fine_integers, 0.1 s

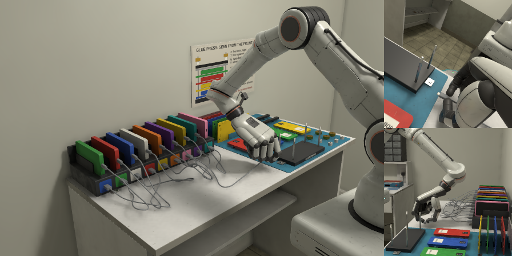R 559 -98 20, 0 -20 -98, -97 -23 5, 0, tips 25 53 154, 26 81 156, 9 64 89, -14 60 80, -31 59 72. Base. Camera -288 748 572, 79 -51 -34, -55 -84 -2
55860,-9761,1997,23458,-18387,1805,0,2451,5327,15378,2583,8096,15565,898,6395,8937,-1416,6017,7992,-3110,5900,7197,0,0,0

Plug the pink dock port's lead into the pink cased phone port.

55820,-9771,2521,23487,-18344,1802,0,2554,6064,15067,2689,7395,15236,898,6339,8968,-1457,5980,8000,-3048,5884,7226,6,0,1
